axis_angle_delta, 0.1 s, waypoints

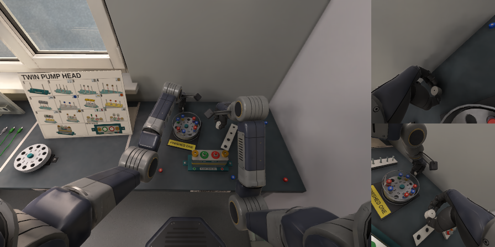R 502 -140 133, 0 1 -100, 99 13 1, 18, tips 15 30 124, 24 62 126, 6 63 125, -10 42 56, -22 41 51. L 691 23 25, -1 1 -100, -99 15 1, 28, tips 15 -26 124, 24 -68 125, 6 -69 125, -10 -40 66, -22 -39 59. Base. Head 0 52. Camera 109 0 636, 61 0 -79, 0 -100 0

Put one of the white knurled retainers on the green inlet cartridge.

right position: 0.0 0.0 0.0; gripper: 0.4; thumb: 0.1 1.1 -0.3; index: -0.1 -0.7 -0.2; middle: 0.0 -0.5 -0.2; ring: 0.0 0.0 0.0; little: 0.1 -0.1 0.0
left position: 0.0 0.0 0.1; rotation: 0.16 0.38 0.91 0.7; gripper: 1.5; thumb: 0.0 -0.5 0.0; index: 0.0 0.6 0.0; middle: 0.0 0.6 0.0; ring: 0.0 0.1 -0.1; little: 0.0 0.0 0.0
base: 0.0 0.0 0.0
head: 0.6 0.0
